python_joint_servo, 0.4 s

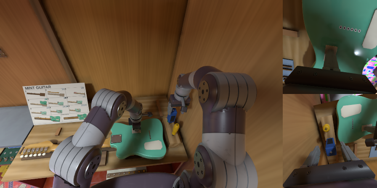R joints 9 9 24 96 0 49 -9, 429 -250 255, 2 0 -100, 0 100 0, 66. L joints -29 38 24 85 1 32 118, 435 -21 87, 0 -1 -100, -100 1 0, 0. Torso joints 731. Base. Camera 21 -9 811, 72 -7 -69, -10 -99 0
right.servo_j([0.164, 0.156, 0.424, 1.684, 0.002, 0.862, -0.163])
right.gripper.move(0.066)
left.servo_j([-0.507, 0.669, 0.427, 1.481, 0.010, 0.563, 2.062])
left.gripper.move(0.000)
torso.move(0.731)
base.move(0.000, 0.000, 0.000)

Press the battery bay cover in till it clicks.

right.servo_j([0.163, 0.158, 0.422, 1.681, 0.002, 0.866, -0.162])
left.servo_j([-0.506, 0.665, 0.428, 1.484, 0.012, 0.565, 2.059])
torso.move(0.730)
